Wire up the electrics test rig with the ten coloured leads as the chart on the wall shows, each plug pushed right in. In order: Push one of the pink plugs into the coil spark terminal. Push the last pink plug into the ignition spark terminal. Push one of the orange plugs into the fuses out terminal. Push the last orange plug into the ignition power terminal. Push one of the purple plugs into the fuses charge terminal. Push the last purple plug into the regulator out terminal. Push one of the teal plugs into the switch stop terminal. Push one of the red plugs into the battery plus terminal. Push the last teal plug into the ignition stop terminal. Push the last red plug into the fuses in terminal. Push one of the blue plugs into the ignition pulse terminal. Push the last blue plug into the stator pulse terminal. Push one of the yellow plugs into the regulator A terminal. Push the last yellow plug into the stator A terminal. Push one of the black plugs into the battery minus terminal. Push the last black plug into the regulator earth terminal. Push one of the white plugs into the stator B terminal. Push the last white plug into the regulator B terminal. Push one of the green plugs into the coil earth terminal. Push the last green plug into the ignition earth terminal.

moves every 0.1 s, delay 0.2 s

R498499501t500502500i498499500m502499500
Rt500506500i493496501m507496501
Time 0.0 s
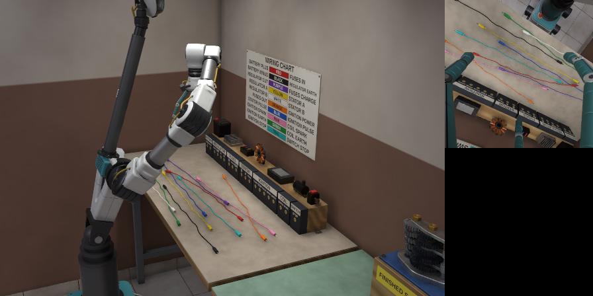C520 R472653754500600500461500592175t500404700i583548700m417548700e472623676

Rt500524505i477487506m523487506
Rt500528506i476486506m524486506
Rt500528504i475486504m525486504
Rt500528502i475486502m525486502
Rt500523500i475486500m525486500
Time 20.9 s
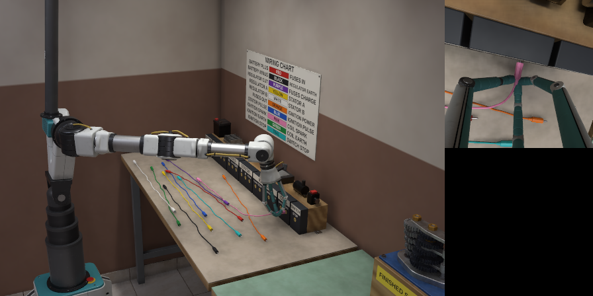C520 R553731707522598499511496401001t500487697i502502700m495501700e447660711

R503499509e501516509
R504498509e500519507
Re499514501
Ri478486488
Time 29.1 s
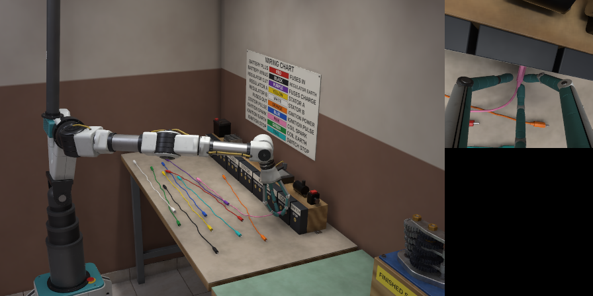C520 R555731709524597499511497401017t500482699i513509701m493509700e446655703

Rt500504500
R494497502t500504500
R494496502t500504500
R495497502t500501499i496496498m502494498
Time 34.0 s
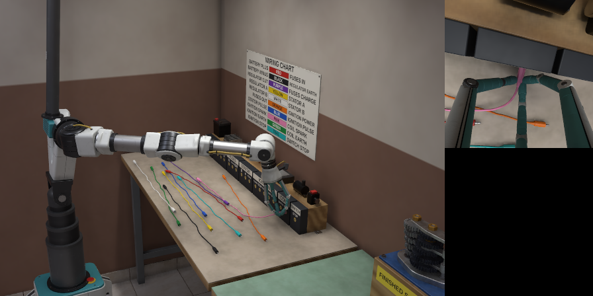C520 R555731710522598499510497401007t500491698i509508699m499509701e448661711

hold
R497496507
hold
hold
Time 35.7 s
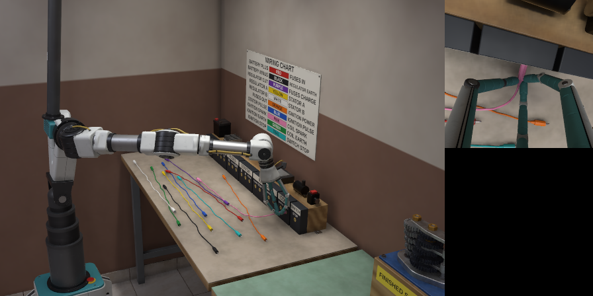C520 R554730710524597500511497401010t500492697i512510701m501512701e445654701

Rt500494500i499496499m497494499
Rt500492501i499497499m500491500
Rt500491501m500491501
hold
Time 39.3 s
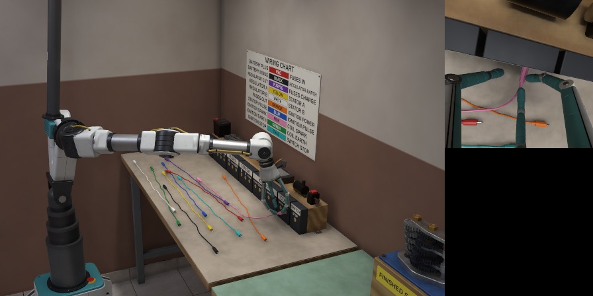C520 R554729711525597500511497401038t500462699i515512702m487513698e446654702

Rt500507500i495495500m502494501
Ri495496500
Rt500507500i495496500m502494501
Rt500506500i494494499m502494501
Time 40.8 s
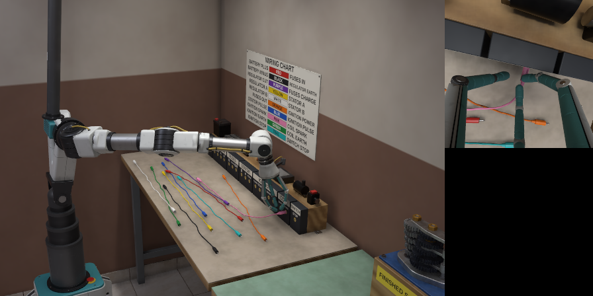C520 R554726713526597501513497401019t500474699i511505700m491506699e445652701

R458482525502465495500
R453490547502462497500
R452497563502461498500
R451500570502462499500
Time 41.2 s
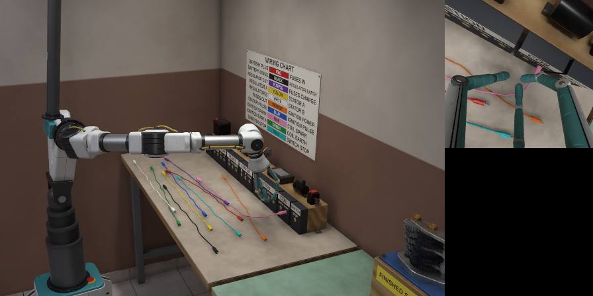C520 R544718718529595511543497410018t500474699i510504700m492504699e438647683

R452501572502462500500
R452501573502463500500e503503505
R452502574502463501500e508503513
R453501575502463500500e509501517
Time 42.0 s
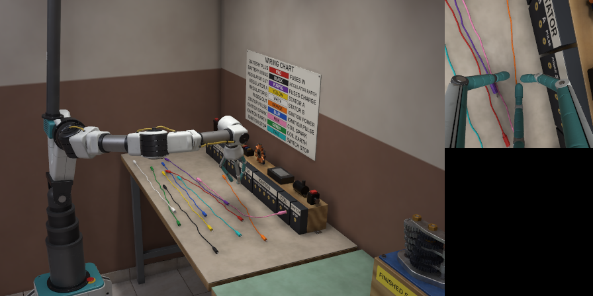C520 R513719765511594532596498471018t500474699i510504700m493504699e437647681

R452507576502463501500
R453510575502463501500
R453512575501464501500e517510556
R457511569501467501500e514509556
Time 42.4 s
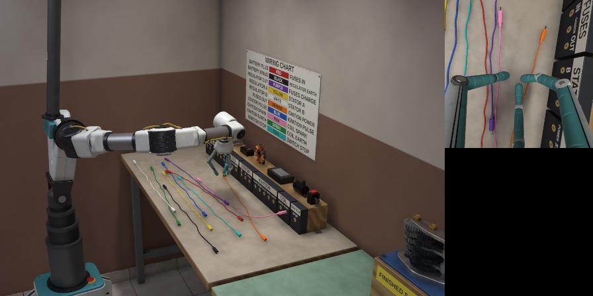C520 R497722790496594535599500512018t500474699i510504700m493504699e442648693

R463509558501472501500e510508550
R473507541501480501500
R484503524
hold
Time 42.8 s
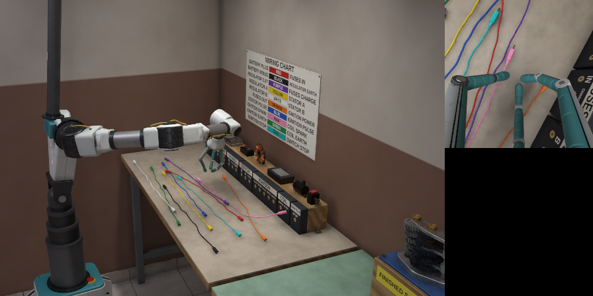C520 R484726811483593532589501546018t500474699i510504700m493504699e447651711

hold
hold
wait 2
R499499500
hold
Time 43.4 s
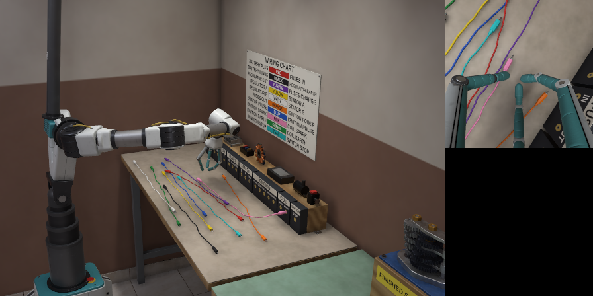C520 R481726815480593531585501552018t500474699i510504700m493504699e448652716

hold
R499507491495500496500
R499516483490500493500
R499525474484500489500
R499530471482501488500
R498532477485501491500
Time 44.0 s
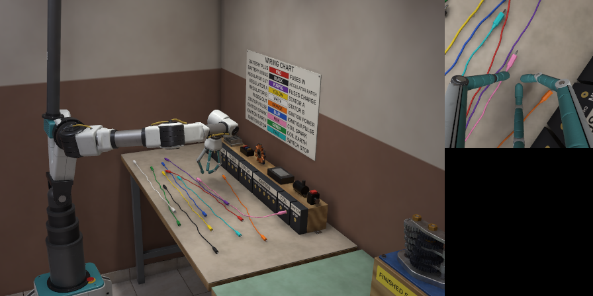C520 R481730812484595526585500552018t500474699i510504700m493504699e448651716

R498528487491501494500
R495519500
R491510510e501502510
R487502517
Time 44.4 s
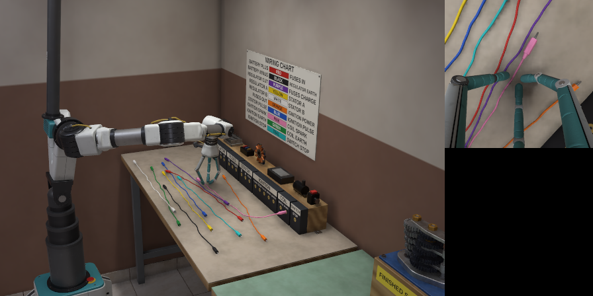C520 R482740804493599511586500551018t500474699i510504700m493504699e448649717

R485501520m499501501
R486501521m499502502
R486501521t500499501
R486501520
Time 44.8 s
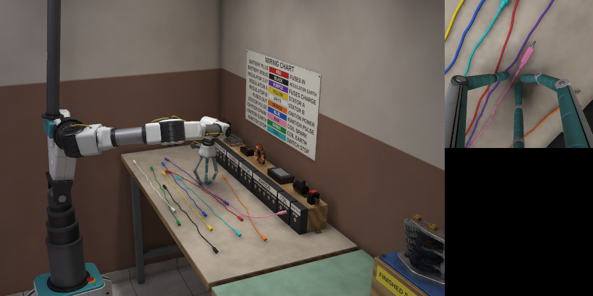C520 R479741808494599511586499551017t500474699i510504700m493504699e448649720

R486501519501500501500m499503502
R490502514504500503500
R494502508508500505500t500501499m499503502
R498503502512500507500t500501499m498503501
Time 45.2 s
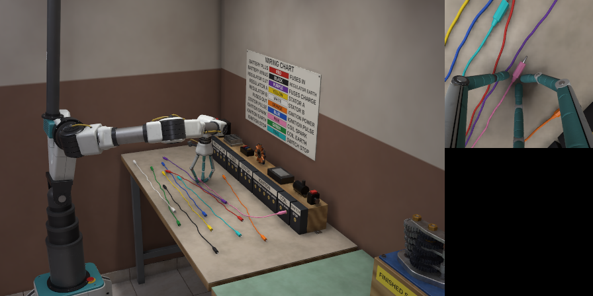C520 R475741814494599511586500551018t500473700i510504700m493504700e448649725

R499503498513500508500m497504501
R500504497513500508500m496504501
R500503498512500507500m494503502
R500503498509500505500m493501503
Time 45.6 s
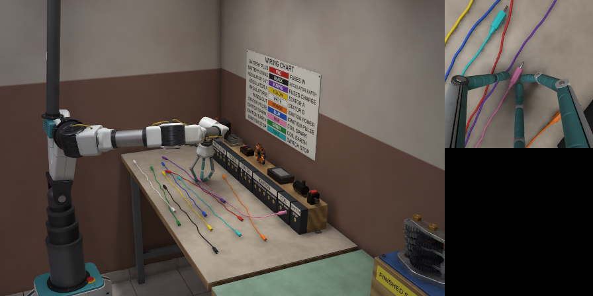C520 R474741816487597522586500551017t500474699i510504700m494505699e448653720

Rm494500503
Rm495498502
Rm494498502
Rm494498502
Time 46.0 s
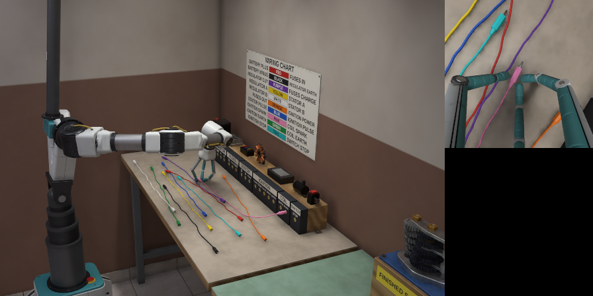C520 R474741816483593531586499551016t500474699i510504700m494504698e448657714

Rm494498502
Rt500504500i494498499m502500501
hold
Rt500504500i494498499m502500501
Rt500504500i495498500m502499501
hold
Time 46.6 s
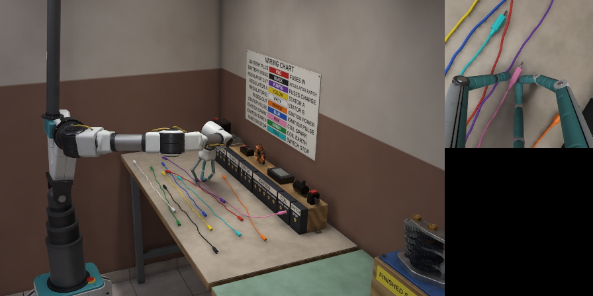C520 R474741816482593531586499551011t500476699i506503700m496502698e448658714

Rt500499500m499501500
Rt500508497i487493493m510494495
Rt500518494i475486486m522488489
R498496500t500525491i467482480m530483483
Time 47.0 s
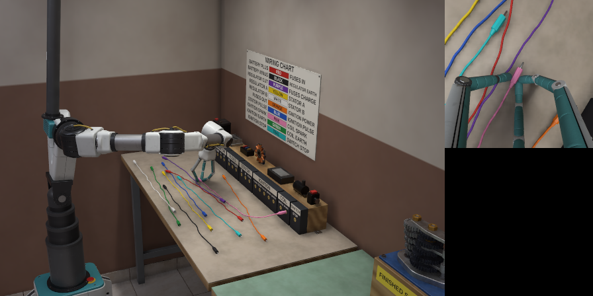C520 R474741816482593531586499551008t500478699i506503701m496502699e448658714

R498485500e500492500
R499480501
R499482501t500515496i476488488m521488490
Ri477488488m520489490
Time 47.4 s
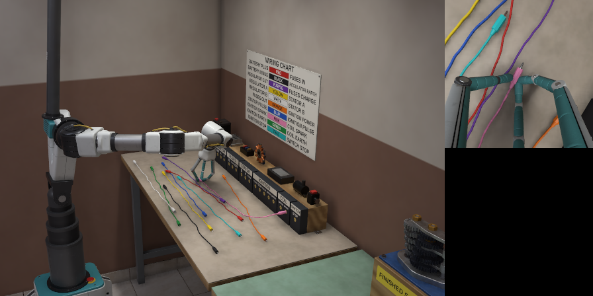C520 R474741816482593531586500551004t500482697i504501699m497501698e448657714

hold
hold
R500487497500504500500
R503478492500509500500
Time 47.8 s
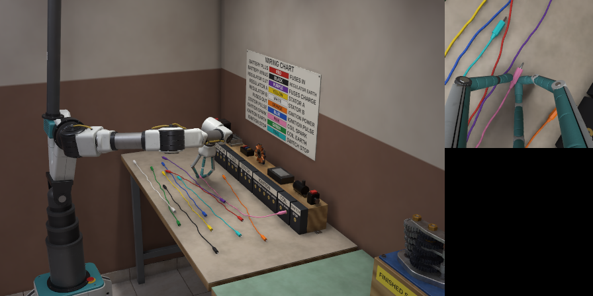C520 R474737816482593531586499551005t500481698i504501699m497501698e448655714

R508474484500520500500
R513478476500529500500
R516483472500535500500
R517486470500538500500e489486464
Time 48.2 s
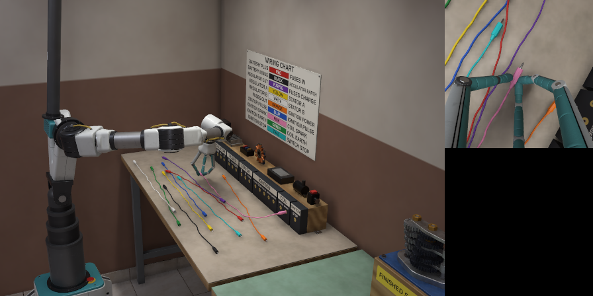C520 R475732814485593533590499543005t500481698i504501699m497501698e447652710

R516487470500539500500e489485468
R516487470500539500500e488484470
R517488468500539500500e489486474
R520489465499539500500t500518494i474486486m524487488e488486475
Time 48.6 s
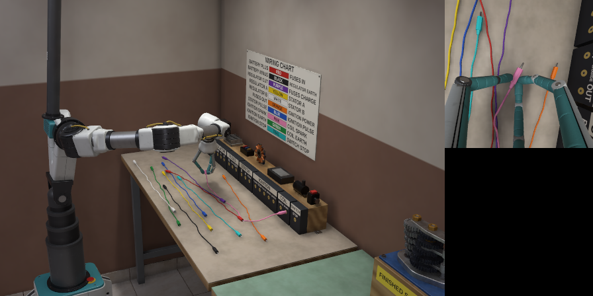C520 R482727805499593536600499505005t500481698i504501699m497501698e444647699

R526490459499539500500t500520493i471484484m527485486e489490477
R532491451499538500500t500523492i468483481m529483483e488493475
R538494444500534500500e488499474
R542496440500529500500t500520494i471485484m526485486e488502474
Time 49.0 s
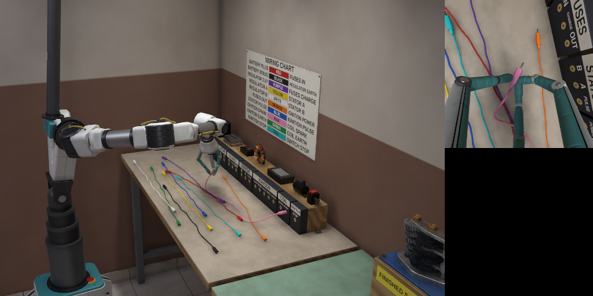C520 R490724794514593533593499462004t500481698i504501699m497501698e440642691

R544499438500525500500t500515496i477488488m520489490e490505478
R546499438500523500500
R546500438499522500500
R545499437499522499500t500515495
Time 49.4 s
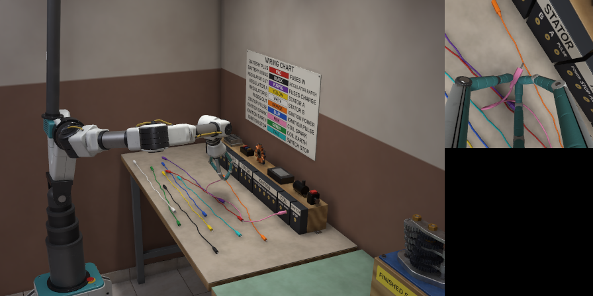C520 R503723775524593526574500432004t500481698i504501699m497501698e436642682

R545500438499522499500
R545501440500521499500e499506495
R545505448500519499500e505505504
R543511458499516499500
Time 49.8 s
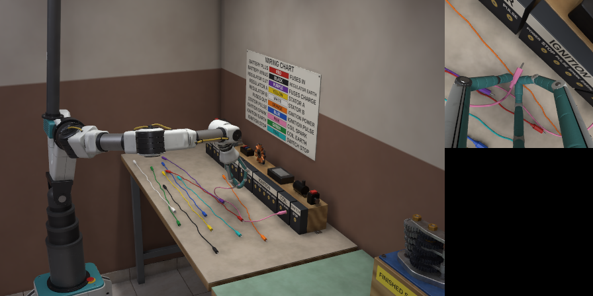C520 R519723754530593519555500417005t500481698i504501699m497501698e434644677

R537516477499511499500
R528519492
R516514501
hold
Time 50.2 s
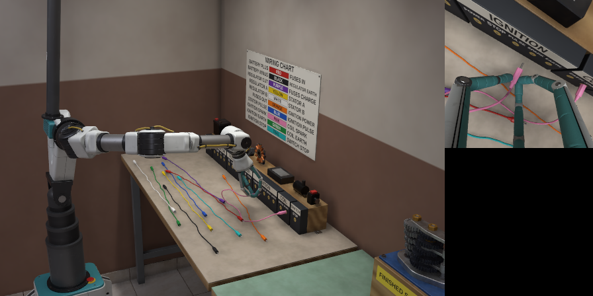C520 R534726739533594513538500408005t500481698i504501699m497501698e435646679

hold
R499499501
hold
hold
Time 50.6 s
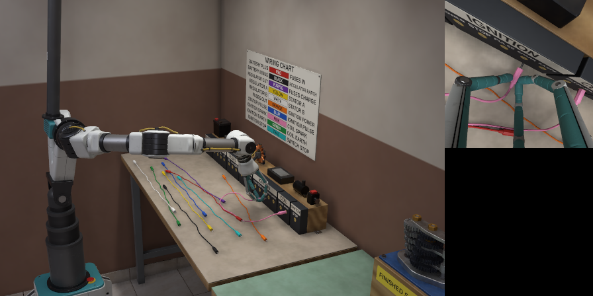C520 R538730738534593512536499407005t500481698i504501699m497501698e438648683

hold
hold
hold
hold
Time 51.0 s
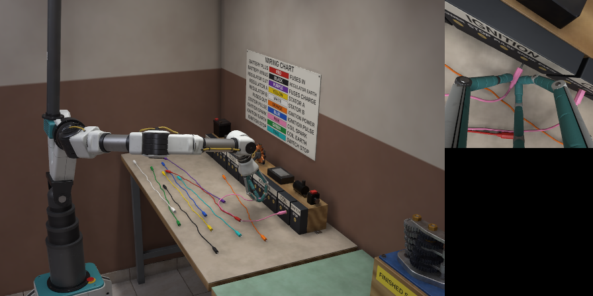C520 R538730739534593512537499407005t500481698i504501699m497501698e438648683

hold
R500497502501499500500t500518494i473486486m524486488
R502497504501498501500t500519494i472485485m525486487
R506497506
R508498507501498500500
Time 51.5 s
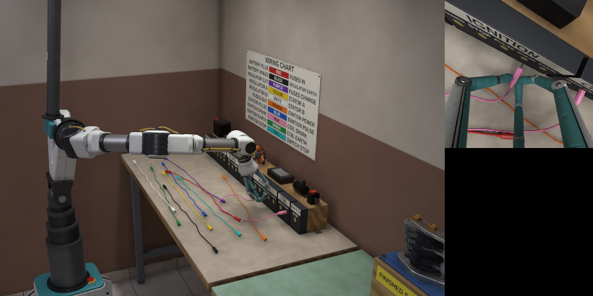C520 R538730739534593512537499407005t500481698i504501699m497501698e438648683

R510498508
R509498506
R505500503502500495500t500521493i471484484m527485486
R500502501503500492500t500524491i468482481m532483482
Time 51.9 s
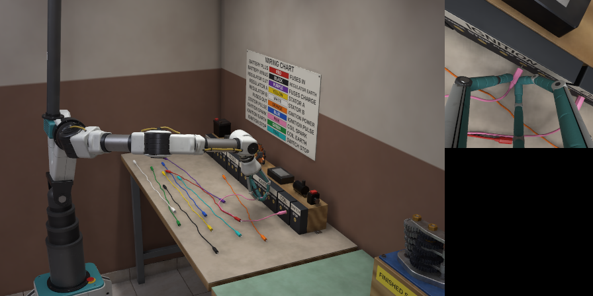C520 R541730740532594514539500408004t500481698i504501699m497501698e439649686

R497502499503500492500t500527490i465480478m535481479
Rt500528489i463480476m537480478
hold
hold
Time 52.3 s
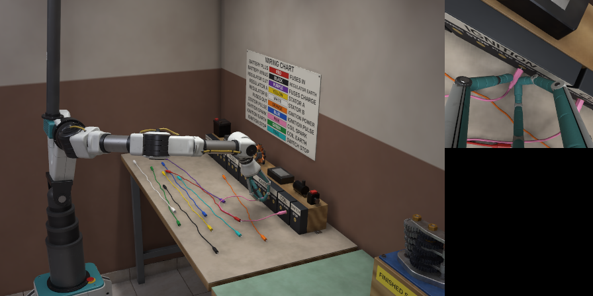C520 R542731741538591516539500408004t500482698i503501699m497501698e438650683

hold
Rt500495500i494497496m505498498
Rt500490500i504503500m496503501
Rt500489500i504503500
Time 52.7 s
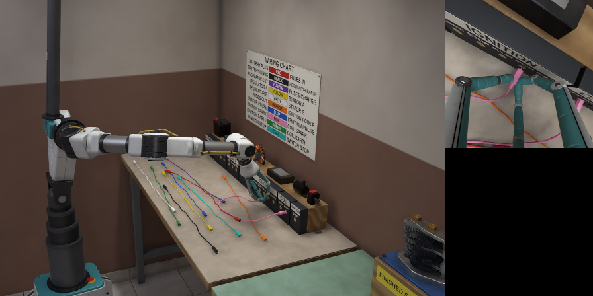C520 R542731741539590517539500408003t500482697i503501699m497501698e438650682

Rt500492500
Rt500500501
Rt500503501
Rt500503501
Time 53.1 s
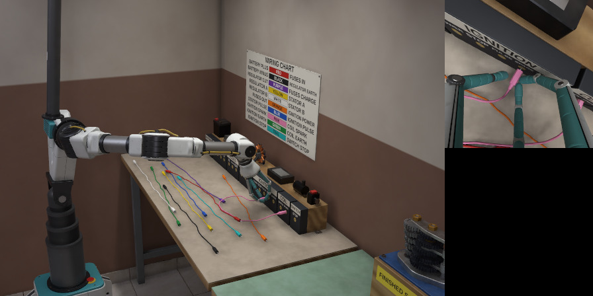C520 R542731741539590517539500408017t500470698i507504699m493504699e438650682

Rt500501501
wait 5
R497498500
hold
hold
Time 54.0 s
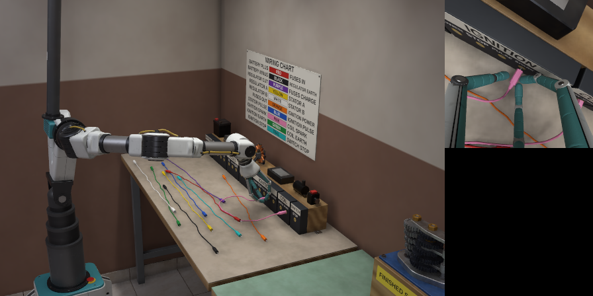C520 R542731741539590517539500408016t500473699i507504699m493504699e438650682

hold
hold
R495498502497509505500t500504500i496498500m504498500
R491497503494517510500
R489496505492523515500t500504500i496498500m504498500
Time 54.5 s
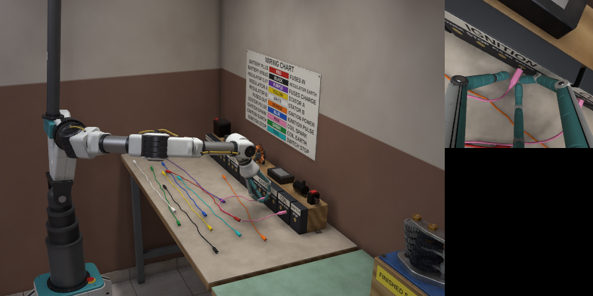C520 R542731741539590517539500408016t500473699i507504699m493504699e437650682

R489497504493524516500t500504500
R491497503495518512500t500504500i499500499e513503534
Rt500504500m503499500
Rt500504500
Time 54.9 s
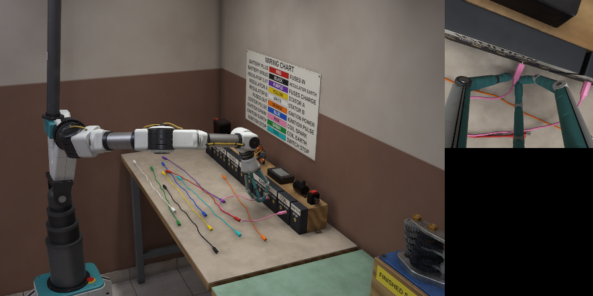C520 R538731741527596502516498401009t500479699i506503700m495502700e441647692

Rt500504500m505497499
Rt500504500i499500499m505497499
Rt500504500
Rt500502499i495498498m505497497
Rt500506498i489494497m511493495
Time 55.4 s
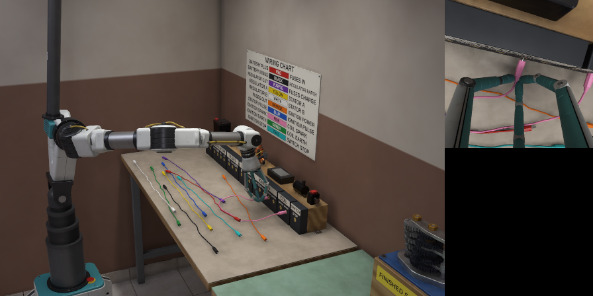C520 R537731741523597499511497401005t500485699i507504700m497502701e443647696

R500497500t500507497i488494496m512492494
R501496499t500507498
R504496501t500509497i487494494m515492493
R507496503t500510496i485493493m517491492
R510496506t500512496i484492493m519489491
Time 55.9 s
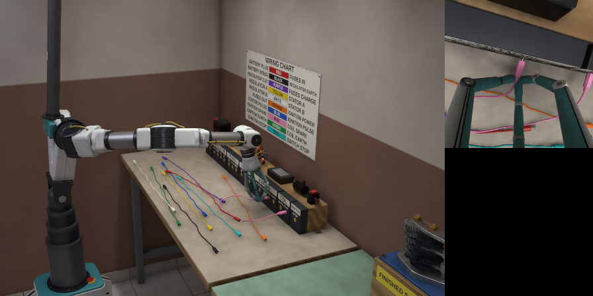C520 R537731741523597499511497401002t500486699i505502699m497501700e443647696

R512496507t500513496i482490492m522488490
R513497508t500514495i481488491m524486488
R513498508t500514495i482488490m525485487
R506499503
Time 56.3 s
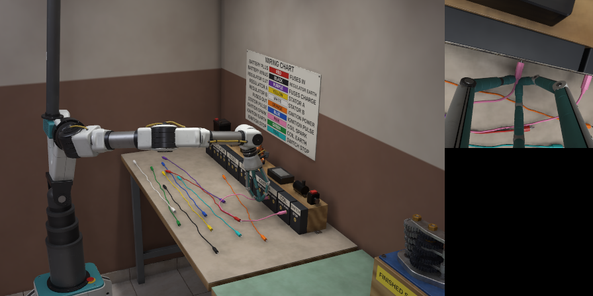C520 R539730741522597499511496401002t500488698i503503699m495503701e444648699

R497499498
R495499497
Ri482487491
R497498499500501499500
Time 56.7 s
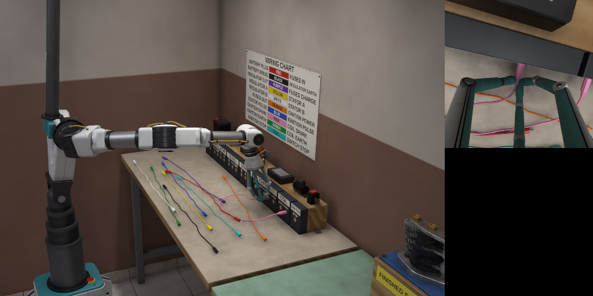C520 R540731741522597499511496401001t500489697i502504698m495504701e445648700

hold
hold
hold
Rt500495499i504502501m496502499
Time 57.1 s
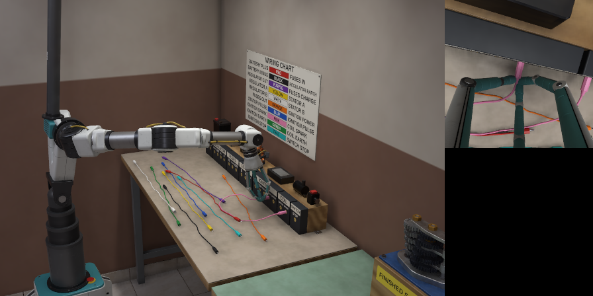C520 R539731741524597499511497401001t500488698i504503699m496503701e444648698

Rt500497498
Rt500497498
Rt500494500
Rt500491502m499500500
Rt500494502
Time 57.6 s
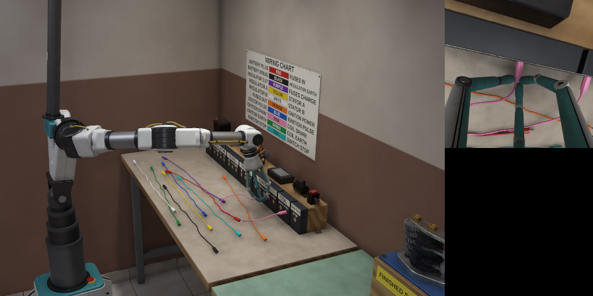C520 R539731741524597499510497401008t500485696i507504699m493505700e444648698

hold
hold
hold
Rt500497502
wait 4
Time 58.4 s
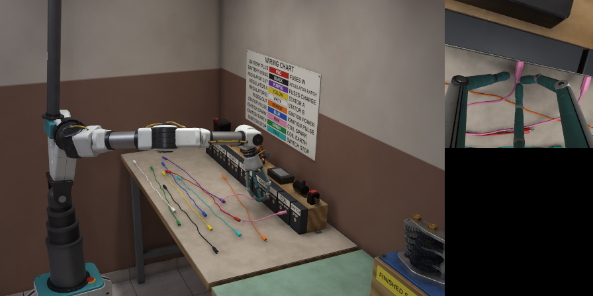C520 R539731741524597499510497401016t500474700i507505699m493505700e444648698

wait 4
R492488498500499500500
R486478496500496499500
R476468496501486496500
R468466500502475494500
R465474517502466494500
R464485536502461496500
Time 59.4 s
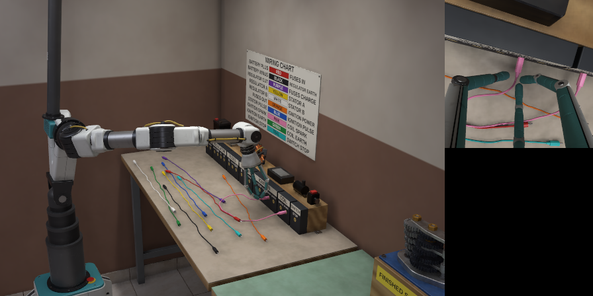C520 R536726740525597500515496401016t500474700i507504700m492505700e442645693

R466494555502459498500e500504497
R467500564502458499500e505505508
R467501568502458500500
R468502570503458500500
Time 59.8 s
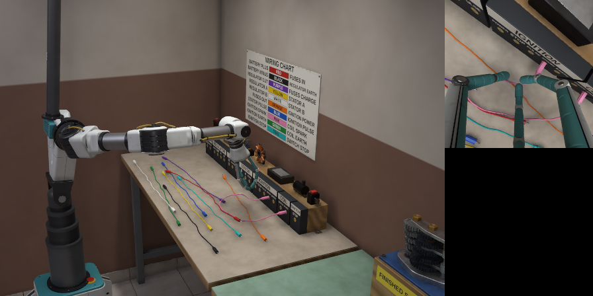C520 R526720750528595513552497415016t500474700i507504700m492505700e437644683

R469503571503458500500
R472505572503458500500
R475506574503458500500
R479509577502459500500e519516556
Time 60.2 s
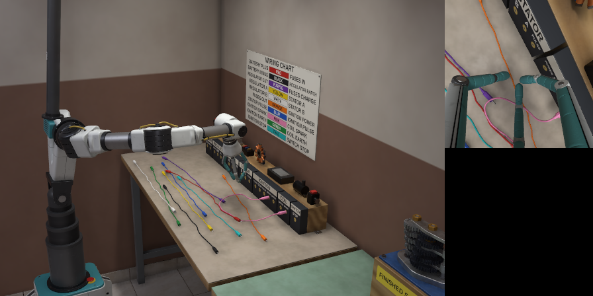C520 R516721773518595526585498447016t500474700i507504700m492505700e440646689

R486512578502460501500e518519568
R491514576502462501500e516521578
R495512565502468501500
R497509550502476500500
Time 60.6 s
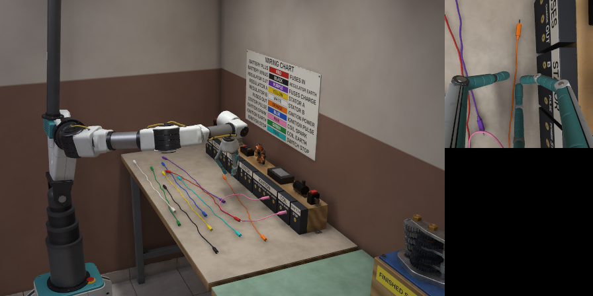C520 R508724797504594534600499491016t500474700i507504700m492505700e446650705

R498505530501485499500
hold
hold
hold
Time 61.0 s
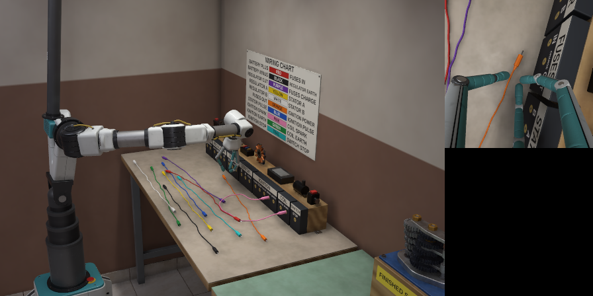C520 R507727815492593535598501521016t500474700i507504700m492505700e449655726

hold
R496508507
R493518515
R490528521
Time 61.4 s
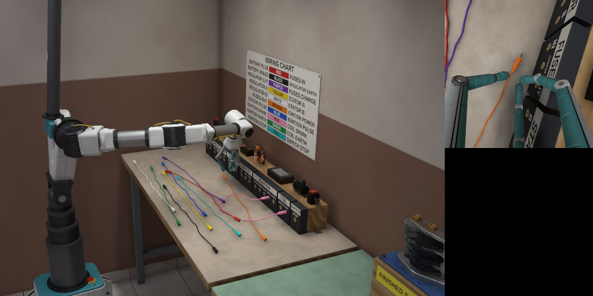C520 R507728817492593535597500524016t500474700i507504700m492505700e449656727

R490532522501500500500
R492530516
R495525508
R497515503
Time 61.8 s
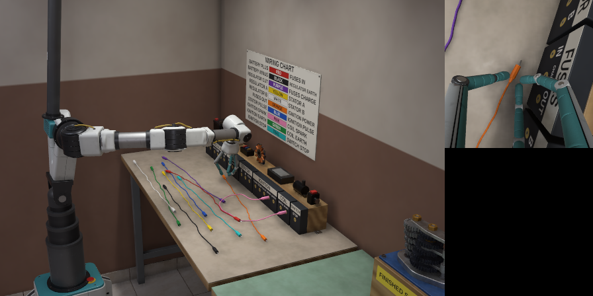C520 R504736823491593535597500524016t500474700i507504700m492505700e449660731

R497507501500500500500
hold
Rm496500502
Rt500499500m493500502
